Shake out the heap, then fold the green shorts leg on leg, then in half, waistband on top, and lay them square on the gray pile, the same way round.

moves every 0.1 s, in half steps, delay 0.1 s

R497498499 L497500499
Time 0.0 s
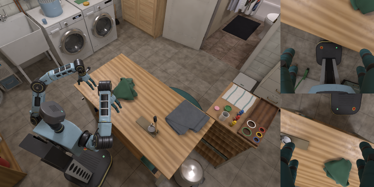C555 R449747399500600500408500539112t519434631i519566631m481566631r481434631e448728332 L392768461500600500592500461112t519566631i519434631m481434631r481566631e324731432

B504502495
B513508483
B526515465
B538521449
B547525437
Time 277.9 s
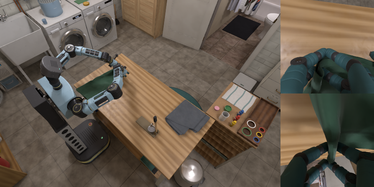C555 R464809529524584549427483566003t519500630i519519630m481505632r481495632e453744427 L446808549549584524566481428000t519503632i519493633m481474630r481490624e343750543

R467432467521500479500 L469432466521500479500
R469442470519500483500 L471442469519500483500
R473456475514500487500 L475458474514500487500
R480468480510500489500 L480468480511500491500
R487482486
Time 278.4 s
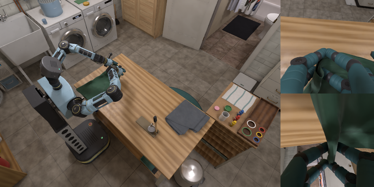C555 R458794523535571561424484563003t519500630i519519630m481505632r481495632e455736416 L440794543561571535563483425000t519503632i519493633m481474630r481490624e334742545

R492490493503500497500 L495490494503500497500
R497496497
hold
hold
hold
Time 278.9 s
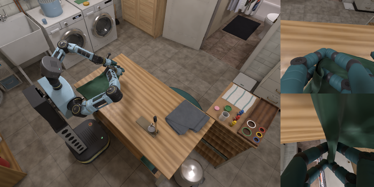C555 R457793522537569562424484563003t519500630i519519630m481505632r481495632e455735415 L439792542562569537563483424000t519503632i519493633m481474630r481490624e333742546

B499500500
B492500500
B479499500
B464499500
B452498500
B442498499
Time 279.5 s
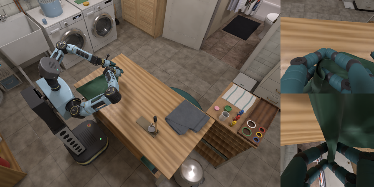C555 R452793517536570562424484563003t519500630i519519630m481505632r481495632e449735410 L435793537562569536563483424000t519503632i519493633m481474630r481490624e328742540

B436498499
B435498499
B437498500
B442498500
B451499500
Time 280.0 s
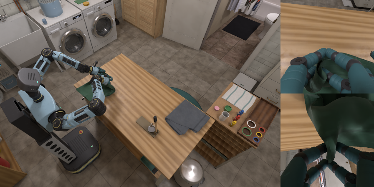C555 R429792494537569562424484563003t519500630i519519630m481505632r481495632e427735387 L412792513562569537563483424000t519503632i519493633m481474630r481490624e306742518

B463499500
B477500500
L502502504
hold
hold
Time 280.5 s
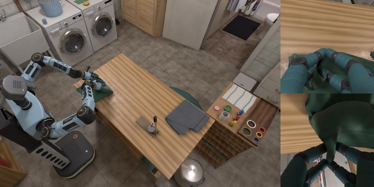C555 R417792482537569562424484563003t519500630i519519630m481505632r481495632e416735376 L400792502562569537563483424000t519503632i519493633m481474630r481490624e295742506

hold
hold
hold
hold
hold
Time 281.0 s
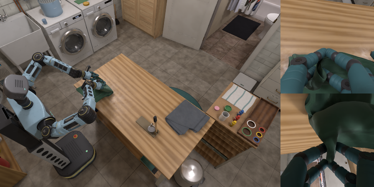C555 R418792482537569562424484563003t519500630i519519630m481505632r481495632e416735376 L400792502562569537563483424000t519503632i519493633m481474630r481490624e294742506

hold
hold
hold
hold
hold
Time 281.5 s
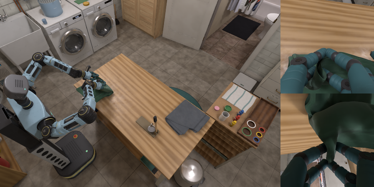C555 R418792482537569562424484563003t519500630i519519630m481505632r481495632e416735376 L400792502562569537563483424000t519503632i519493633m481474630r481490624e294742506

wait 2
L497500497
R495504494501500497500 L492504493502500499500
R491510489505500496500 L488508488505500496500
R485520482507500492500 L481516482506500493500
R478526477509500491500 L476524476509500491500
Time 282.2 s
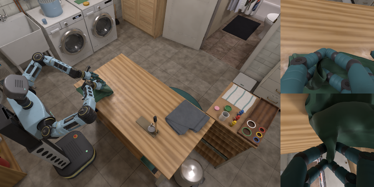C555 R418793482537569562424485563003t519500630i519519630m481505632r481495632e416735376 L400793502563568537563484424000t519503632i519493633m481474630r481490624e294742507

R473534470512500488500 L465532467512500488500
R468542464515500484500 L460540461516500486500
R465546461517500484500 L456542456515500484500
R461544458517500484500 L456542456517500484500
R459544459518498485500 L453542455515500484500
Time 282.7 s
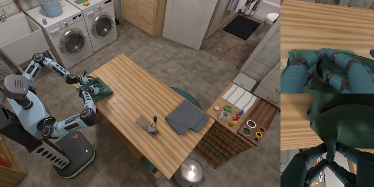C555 R412801476544558569422486561003t519500630i519519630m481505632r481495632e419742373 L393800495569558543561485422000t519503632i519493633m481474630r481490624e291747509

R459542457516498486500e508536503 L453542455516500486500e508530503
R459540457514500487500 L454540453514500487500e515520500
R460538456512500488500 L456542447512500488500e547472479
R459538457512500488500 L456540447512500488500e583408447
R459536457510500489500 L454538453512500488500e612374412
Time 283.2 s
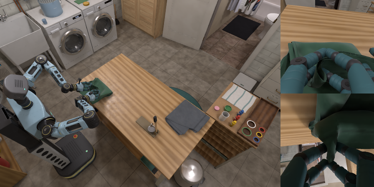C555 R405809468548547574421487560003t519500630i519519630m481505632r481495632e420747374 L384807487574548548560487421000t519503632i519493633m481474630r481490624e294750509

R461530458511500491500 L457532464513498490500e611390401
R466524463509500491500 L461528472510498493500e593432409
R473520470508500494500 L469522479508498494500e569468434
R477514479505500496500 L477516482e547488454
R486508489503500497500 L484508490504498498500e529496472
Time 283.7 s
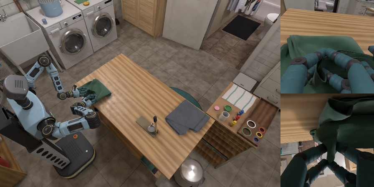C555 R397815460551538577420488558003t519500630i519519630m481505632r481495632e420755377 L376814478578537551558488420000t519503632i519493633m481474630r481490624e315732490

hold
R497500497
hold
hold
R499500498502498499500
R498500496504496498500e503514488 L497500499
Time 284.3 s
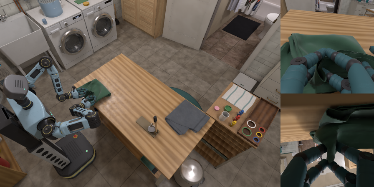C555 R396816459551536578420489558003t519500630i519519630m481505632r481495632e420756377 L375815478577536552559488420000t519503632i519493633m481474630r481490624e317732489

R498502496505492498500e505524478 L497502497
R498502495507488497500
R498504495511484495500e510530458 L497504497e504502498
R497504493515482493500e510536449 L497504497e501504502
R497506493515480493500e507544444 L494504496
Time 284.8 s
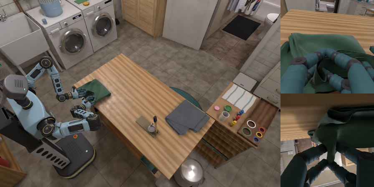C555 R396816459547532582416488553003t519500630i519519630m481505632r481495632e421759373 L375816477577536552559488420000t519503632i519493633m481474630r481490624e317732489

R499506492516478493500e506544436 L494502496
R499504492516478493500e503540435 L494502496
R497504493516478493500e501538438 L495504498
R497504493516480491500e497538444 L495504498
R497506493517480488500e495536450 L495504498499500503500
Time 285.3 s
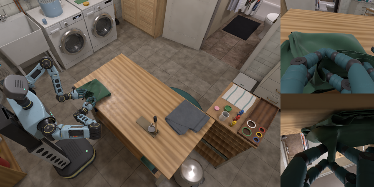C555 R396817458536521591409487539003t519500630i519519630m481505632r481495632e423768361 L374817477577537552559488420000t519503632i519493633m481474630r481490624e317733489

R497506493516480486500e492536453 L495504498
R497506493518482485500e492534458 L494504496
R497506493518482485500e492526468 L494504496
R497506493518484485500e494520476 L492504497
R495506494515484484500t499521486e493520479 L493504499
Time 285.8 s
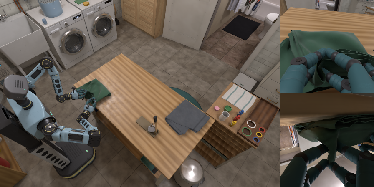C555 R395818457525507597404491526003t519501629i519520630m481505632r481495632e421775352 L374818476577538552559489420000t519503632i519493633m481474630r481490624e318734489

R495506494515484484500e492522477 L493504499
R497506493516486486500
R497504493514486487500 L495502498
R498504495511490491500
R498502496507492492500 L496502500
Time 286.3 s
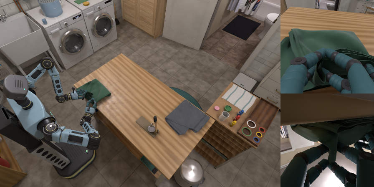C555 R394819456515494599401499515003t519501629i519520631m481505632r481495632e420779348 L373819476577538552559489420000t519503632i519493633m481474630r481490624e318735489

hold
R499500498
hold
hold
hold
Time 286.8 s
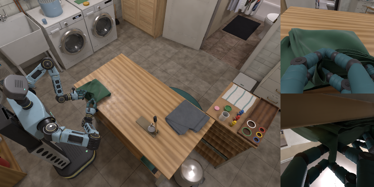C555 R394819455511491599401501511003t519501629i519520631m481505632r481495632e420779348 L373819476577538552559489420000t519503632i519493633m481474630r481490624e319735489

Lt500474483i500539470
Lt500479486i500534475m500526490r500487489
Lt500500496i500511491m500513497r500509502
Lt500519500i500484498m500499501r500533507
Lt500524500i500475499m500494501r500535507
L497498499t500523501m500490502r500537504
Lm500493501r500519501
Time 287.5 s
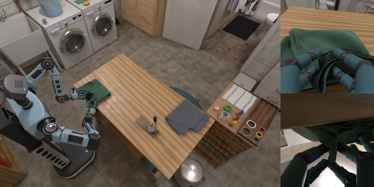C555 R394819455511491599401502511003t519501629i519520631m481505632r481495632e420779348 L373819476577538552559489420034t519525631i519475631m481471631r481523631e318735489

Lm500497500r500509500
Lr500501500
hold
hold
hold
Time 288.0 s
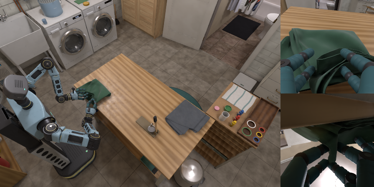C555 R394819455511491599401502511003t519501629i519520631m481505632r481495632e420779348 L373819476577538552559489420046t519531631i519469631m481469631r481531631e318735489

hold
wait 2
L497498497498500501500
L494498496495500504500
L490496493493500508500e487484501
L486496493489498509500e482478504
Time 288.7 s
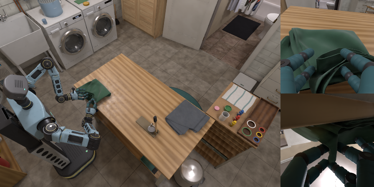C555 R394819455511491599401501511003t519501629i519520631m481505632r481495632e420779348 L372819476576539551559489420046t519531631i519469631m481469631r481531631e317734489

L484494490486500513500
L482490489483500516500
L482486490480500520500
L482484490479500521500
L484482494477500522500
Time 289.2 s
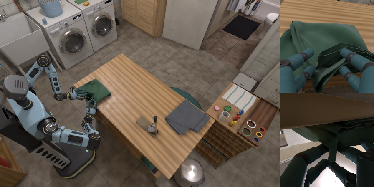C555 R394819455511491599401501511003t519501629i519520631m481505632r481495632e420779348 L369817474571553547561487422046t519531631i519469631m481469631r481531631e310727491

L488482497478500519500
L489480500478500519500
L493478503479500521500
L495474504477500522500e436476514
L497470508477500522500e435488521
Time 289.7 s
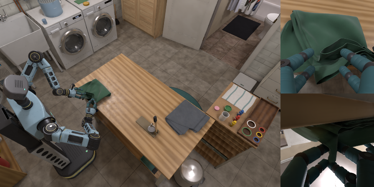C555 R394819455511491599401502511003t519501629i519520631m481505632r481495632e420779348 L367815473563567538563484424046t519531631i519469631m481469631r481531631e301721493

L498466510479500521500e434500528
L499464513479500521500e439504525
L502462514478500519500e445512525
L503462516478500519500e452510520
L507460525480500518500
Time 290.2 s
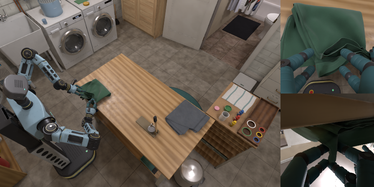C555 R394819455511491599401502511003t519501629i519520631m481505632r481495632e420779348 L367809475552581527566482427046t519531631i519469631m481468631r481531631e288720497

L512458536480500520500
L516458545481500517500
L518460549482500515500
L516466545487502510500
L513474538491502509500
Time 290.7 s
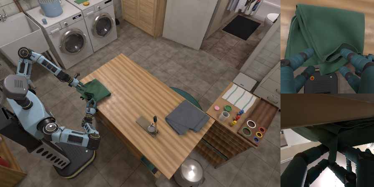C555 R394819455511491599401502511003t519501629i519520631m481505632r481495632e420779348 L369801482541590515568481430046t519531631i519469631m481468631r481531631e281722500

R497498499 L507482525494500505500
L504490514497500503500
L500496504
hold
hold
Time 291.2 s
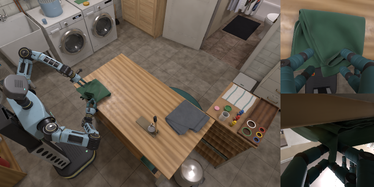C555 R394819455511491599401502511003t519501629i519520631m481505632r481495632e420779348 L371797488537592511569481430046t519531631i519469631m481468631r481531631e280724501

hold
R498500496t499519487i500465481m500465473r500535474
R499500494t499507494i500475489m500479485r500521485
R500500489t499484501i500496498m500506497r500494497
R501498488t500471502i500510500m500525499r500475499
R501498487t500473502i500515501m500526501r500475501
R501498488t500479500i500517501m500520501
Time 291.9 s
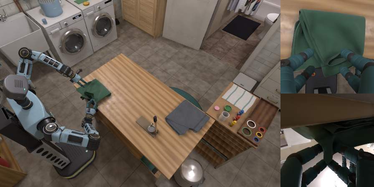C555 R394819454511491599401502511025t519481631i519522630m481517630r481483630e419779346 L371797487537592511569481430046t519531631i519469631m481468631r481531631e280724501

R501500484t500492499i500507500
R502500479t500498500r500496500
R501498469i500499500e491502460
R502498460m500501500
R504496450
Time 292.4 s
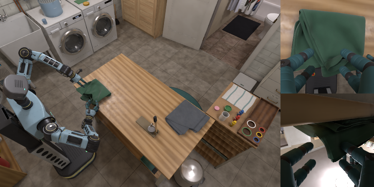C555 R395819450511491599401502511048t519468631i519532631m481531631r481469631e418778341 L371797488537592511569481430046t519531631i519469631m481468631r481531631e280724501

R506496445
R508492446
R511490451e481486443
R511490462
R509492472
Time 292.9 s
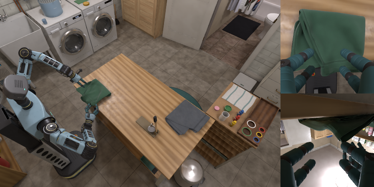C555 R396818440511491599401502511047t519468631i519532631m481531631r481469631e416776331 L371797487537592511569481430046t519531631i519469631m481468631r481531631e280724501

hold
R501496493
hold
hold
hold
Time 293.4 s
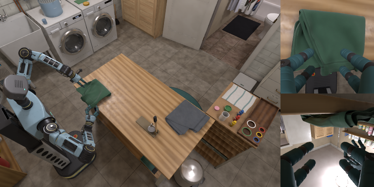C555 R398817437511491599401502511047t519468631i519532631m481531631r481469631e414774327 L371797487537592511569481430046t519531631i519469631m481468631r481531631e280724501

hold
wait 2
R505492506497502503500t500493500i500507500m500508500r500492500 L498500501500496500500t500507500i500493500m500493500r500507500
R513482514494506505500t500482500i500518500m500519500r500481500 L498500501498492501500t500519500i500481500m500482500r500519500
R527468525488510512500 L498500501496488502500
R535458534484514514500i500512500 L499500498496484502500m500488500r500512500
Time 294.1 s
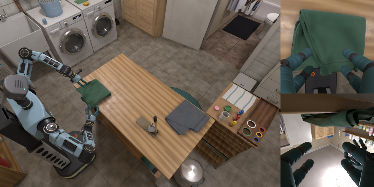C555 R399816438512492599401500512061t519461631i519538631m481538631r481462632e414774326 L371797488537592511570481431060t519539632i519462632m481462631r481538631e281724501

R541452541479518521500 L499502498495480504500
R539450546474520521500 L499502498495476504500
R531456545467520519500 L500502500494474505500
R522464543463516515500 L500502500494474505500e520490491
R516472541457514513500 L500504500494472505500
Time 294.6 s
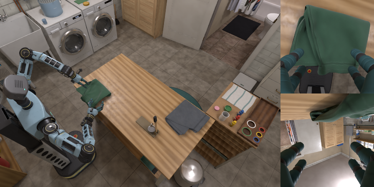C555 R407808446524509597404491525083t519451631i519550631m481550631r481450631e415770327 L372798488532594513579481442083t519550631i519450631m481451631r481549631e283723500

R513476538457512511500 L500504500493472503500
R512480536454512510500 L499504498493472503500
R510482533454512510500 L499502498493474503500
R509484529454512510500e520432577 L499502498494474505500
R507486525454512510500 L500502500494472505500
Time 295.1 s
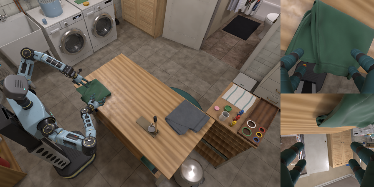C555 R411804454531542585407493537083t519451631i519550631m481550631r481450631e421759340 L372799488526596514590481462083t519550631i519450631m481451631r481549631e288721498

R505488522454512510500 L499504498494472505500
R504490518454512510500 L500502500494472505500
R501490513454504510500 L499502498494472505500
R500490509455496507500 L499502498494472505500
R496492506457486506500 L499504498493472503500
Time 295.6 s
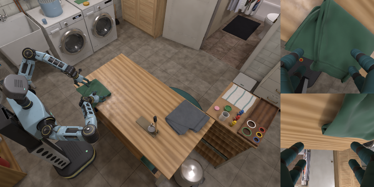C555 R413802458533566567410500544083t519451631i519550631m481550631r481450631e422748351 L372799488520597514596483479083t519550631i519450631m481451631r481549631e291720497

R493494508459482506500 L501504497493474503500
R491496509460478505500 L500504500493474503500
R489494509460476505500 L500502500494474505500
R486496508460476505500 L500502500494472505500
R486496508460474505500 L500502500494472505500
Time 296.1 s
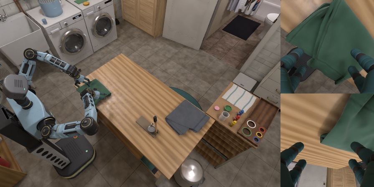C555 R412802459522586546405508530083t519451631i519550631m481550631r481450631e420740362 L372800488514598512599486501083t519550631i519450631m481451631r481549631e294721496

R486496508460476505500 L499502498494472505500
R486496508460474505500 L500502500494472505500e516502491
R486496508462474504500e482490561 L499504498493472503500
R487498506467470504500e483494558 L500504500493472503500
R489498505473466503500e487498543 L499502498493474503500
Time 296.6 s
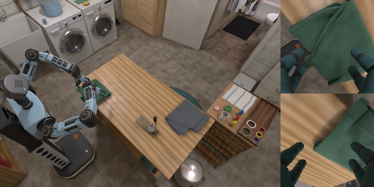C555 R409802461513596526401510512083t519451631i519550631m481550631r481450631e418738372 L373801488508599510598490520083t519550631i519450631m481451631r481549631e297721495

R490498502480460505500e493504532 L499502498494474505500
R491500500485458505500 L502502499494474505500
R490500498488456503500 L502504499494472505500
R490502498488456503500 L502504499494472505500
R489502496488456503500 L499504498494472505500
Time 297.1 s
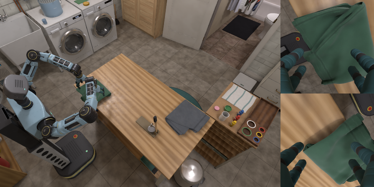C555 R407802461505599513402507483083t519451631i519550631m481550631r481450631e416738378 L373802488504600506592494538083t519550631i519450631m481451631r481549631e299722494

R489502496486456504500 L499502498494472505500
R489502494488456503500 L499502498493472503500e508522512
R490504492488454503500 L500502500493472503500
R490504492488456503500 L498502501493474503500
R490504492488460503500 L500502500494476505500
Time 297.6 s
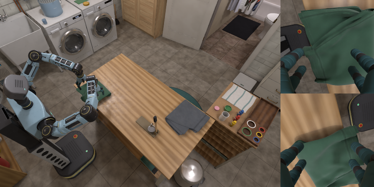C555 R405802460499600504414501450083t519451631i519550631m481550631r481450631e416741382 L373803488499600501582500558083t519550631i519450631m481451631r481549631e301725495

R490502493490466502500e493502519 L499502498494480505500
R492502493492474501500 L499502498495484504500
R495502494494480501500 L499500498496488502500
L497500499498492501500
R497500499498494501500
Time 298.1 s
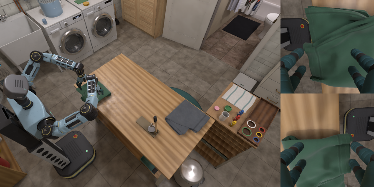C555 R404803459497600497426496433083t519451631i519550631m481550631r481450631e415742384 L373803487496600497574505568083t519550631i519450631m481451631r481549631e302726495

hold
hold
hold
hold
B506501501
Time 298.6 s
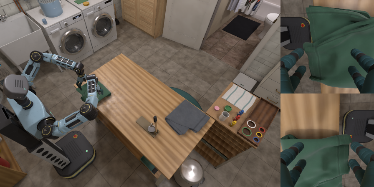C555 R404803459496600496427495431083t519451631i519550631m481550631r481450631e415742385 L373803488496600496573505569083t519550631i519450631m481451631r481549631e302726495

B517503503
B530505505
B539507507
B545508508
B548508508
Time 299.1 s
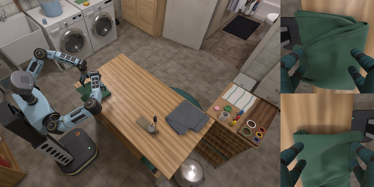C555 R412804473496600496429495430083t519451631i519550631m481550631r481450631e424742399 L381804502496600496571505570083t519550631i519450631m481451631r481549631e310726508

B546508507
B539507506
B530505505
R495496494 B519503504
hold
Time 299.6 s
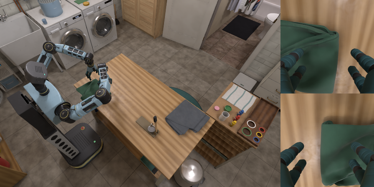C555 R421803490497600496430495429083t519451631i519550631m481550631r481450631e434742415 L389804518496600496570505571083t519550631i519450631m481451631r481549631e317726521

hold
hold
hold
hold
hold
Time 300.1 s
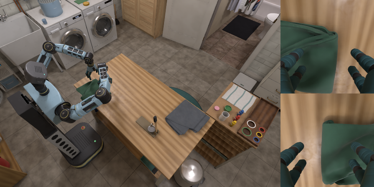C555 R421803490497600496430495429083t519451631i519550631m481550631r481450631e435742417 L389803517497600496570505571083t519550631i519450631m481451631r481549631e318726523

hold
hold
R498506495500500500500t500503500i500496500m500496500r500503500 L501506497500500500500t500497500i500503500m500503500r500497500
R498516495499502503500t500504500i500499500m500498500r500501500 L505516498499500503500t500492500i500506500m500506500r500495500
R498532495495504504500t500508501i500488501m500488501r500512501 L513532499495500504500i500511500m500511500r500489500
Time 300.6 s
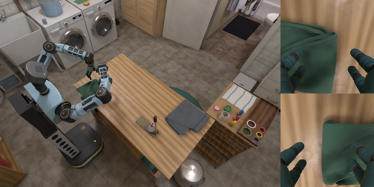C555 R421804490497600496430495429080t519452631i519548631m481548631r481451631e435742417 L389804518496600496570505571081t519548631i519451631m481452631r481548631e318726523

R497544493494504507500t500504500i500495500m500495500r500504500 L515542500494500505500t500497500i500504500m500504500r500497500
R496556491493506508500t500504500i500496500m500495500r500504500 L517556499492500506500t500495500i500504500m500505500r500496500
R495566489493506508500t500503499i500496499m500496499r500503499 L516566497493500508500i500506500m500506500r500494500
R497572488493506508500t500504500m500496500e501534513 L512572497493500508500t500485498i500522497m500522497r500478497
R498574490494504505500r500504500 L505574498t500496500i500506500m500506500r500494500
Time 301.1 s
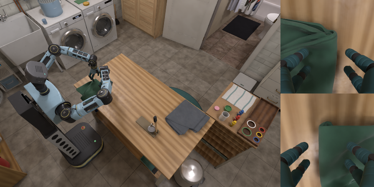C555 R420816488491599491428487432064t519460631i519540631m481540631r481459631e436748418 L393816518491599491569513571055t519536631i519465631m481465631r481535631e326734523

R497570493t500510499i500485499m500485499r500515499 L501568497t500502500i500497500m500496500r500503500e520554511
R496560495t500501500i500498500m500499500r500501500 L497560497500500500500
R497546497i500502500m500502500r500499500 L497546497
R497532497 L497534497
R497520499 L497520497m500499500
